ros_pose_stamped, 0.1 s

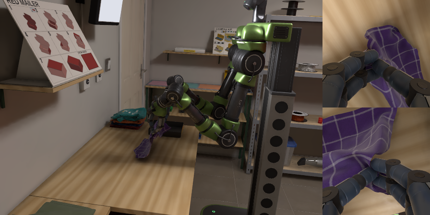R 502 74 157, 16 1 -99, -25 -97 -5, 0, tips 0 -8 144, 12 2 146, -12 1 146. L 504 296 174, 18 0 -98, 84 -52 16, 0, tips 0 3 144, 12 -6 148, -12 0 144. Base. Camera 238 1663 678, 16 -95 -27, -98 -18 4
right_pose: {position: {x: 0.5016, y: 0.0742, z: 0.1570}, orientation: {x: -0.989, y: 0.125, z: -0.081, w: 0.013}}
right_gripper: {position: 0.0000}
right_thumb: {thumb_x: 0.0000, thumb_y: -0.0075, thumb_z: 0.1445}
right_index: {index_x: 0.0115, index_y: 0.0023, index_z: 0.1456}
right_middle: {middle_x: -0.0115, middle_y: 0.0014, middle_z: 0.1458}
left_pose: {position: {x: 0.5043, y: 0.2961, z: 0.1739}, orientation: {x: 0.867, y: 0.489, z: 0.079, w: 0.045}}
left_gripper: {position: 0.0000}
left_thumb: {thumb_x: 0.0000, thumb_y: 0.0032, thumb_z: 0.1443}
left_index: {index_x: 0.0115, index_y: -0.0060, index_z: 0.1481}
left_middle: {middle_x: -0.0115, middle_y: 0.0003, middle_z: 0.1444}
base: {forward: 0.0000, left: 0.0000, turn_left: 0.000}

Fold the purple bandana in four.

right_pose: {position: {x: 0.4823, y: 0.0729, z: 0.1454}, orientation: {x: -0.989, y: 0.130, z: -0.073, w: 0.009}}
right_gripper: {position: 0.0002}
right_thumb: {thumb_x: 0.0000, thumb_y: 0.0133, thumb_z: 0.1327}
right_index: {index_x: 0.0115, index_y: -0.0127, index_z: 0.1377}
right_middle: {middle_x: -0.0115, middle_y: -0.0144, middle_z: 0.1375}
left_pose: {position: {x: 0.4828, y: 0.2955, z: 0.1582}, orientation: {x: 0.868, y: 0.490, z: 0.070, w: 0.038}}
left_thumb: {thumb_x: 0.0000, thumb_y: -0.0175, thumb_z: 0.1321}
left_index: {index_x: 0.0115, index_y: 0.0147, index_z: 0.1374}
left_middle: {middle_x: -0.0115, middle_y: 0.0126, middle_z: 0.1375}
base: {forward: 0.0000, left: 0.0001, turn_left: 0.000}
